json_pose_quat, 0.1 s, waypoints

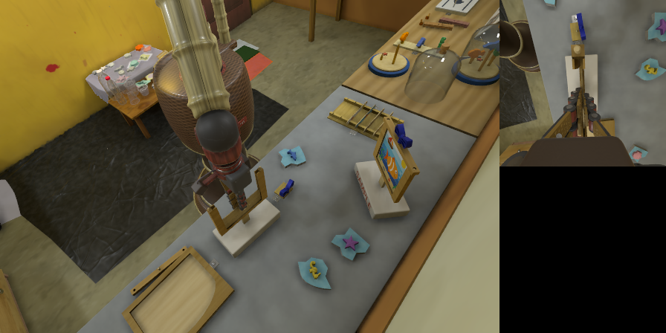R 530 -320 945, 0 0 -100, 99 -12 0, 1. Base. Camera 853 -519 1577, -48 38 -79, 74 66 -13
{"arm": {"position": [0.530, -0.320, 0.945], "rotation": [0.001, -0.748, -0.663, 0.002], "gripper": 0.001}, "base": [0.000, 0.000, 0.000]}

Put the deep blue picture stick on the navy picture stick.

{"arm": {"position": [0.531, -0.320, 0.943], "rotation": [0.004, -0.745, -0.667, 0.001], "gripper": 0.018}, "base": [0.001, 0.001, 0.000]}
